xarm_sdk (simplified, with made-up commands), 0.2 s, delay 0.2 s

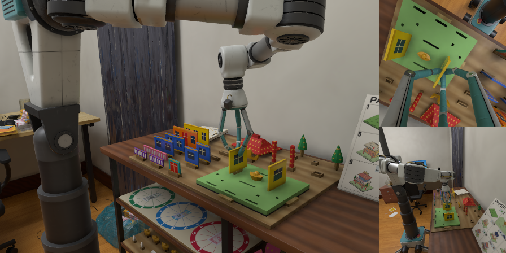R 489 -173 96, 2 -6 -100, 2 100 -6, 2, tips 0 -11 199, 5 4 199, -4 4 199. Base. Camera -210 -776 432, 62 74 -26, 76 -65 -4
arm.set_servo_cartesian([489.3, -173.1, 95.8, -176.6, 1.3, 179.1])
arm.set_gripper_position(11)
arm.move_thumb(0.0, -10.6, 199.2)
arm.move_index(4.7, 3.8, 199.2)
arm.move_middle(-4.4, 4.0, 198.8)
base.move(0.0, 0.0, 0.0)

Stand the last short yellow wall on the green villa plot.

arm.set_servo_cartesian([489.4, -172.3, 93.7, -176.6, 1.3, 179.1])
arm.set_gripper_position(0)
arm.move_thumb(0.0, -1.6, 195.3)
arm.move_index(-5.0, -3.0, 194.4)
arm.move_middle(5.2, -2.0, 194.8)
